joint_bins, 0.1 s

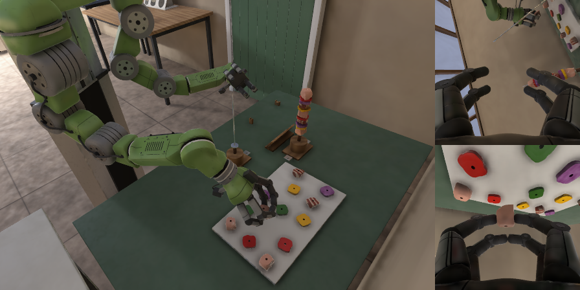R joints 9 -28 80 58 28 -77 -77, 629 -256 99, 71 -1 -70, 1 100 0, 22, tips 18 -21 130, 18 17 131, -18 8 128, -18 -8 128. L joints 37 -30 66 56 151 -125 -76, 464 188 214, 41 -87 28, 62 4 -79, 60, tips 18 38 139, 18 -38 138, -18 -38 138, -18 38 139. Torso joints 586. Base. Camera 649 -670 670, -26 72 -65, 96 28 -7

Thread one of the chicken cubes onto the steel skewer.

126 122 138 134 137 115 128 15 128 128 128 128 128 128 128 128 128 128 128 128 128 128 128 128 128 128 128 121 128 128 128 128 128 128 128 128 128 128 128 128 128 128 128 128
